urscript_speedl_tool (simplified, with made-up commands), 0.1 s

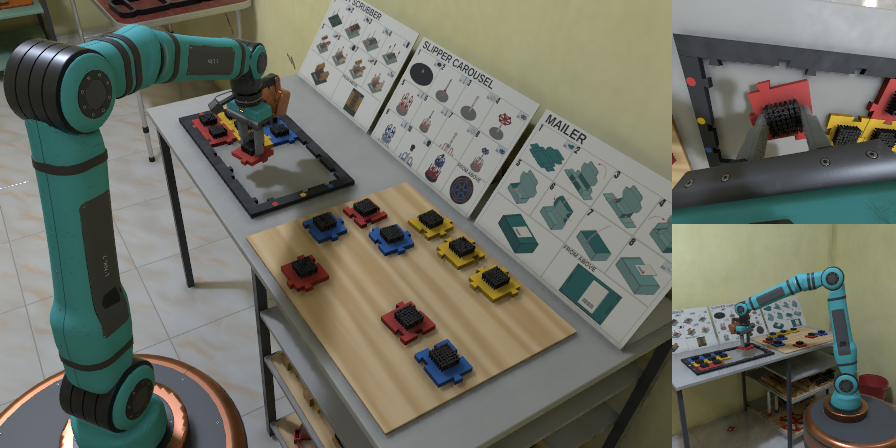R -192 805 1279, 1 100 0, -75 1 66, 41. Camera 893, 1 63 77, 100 -2 0

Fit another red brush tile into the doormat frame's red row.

speedl(in_tool([-0.003, 0.241, 0.029, 0.00, -0.02, 0.63]), a=5)
rq_move(183)
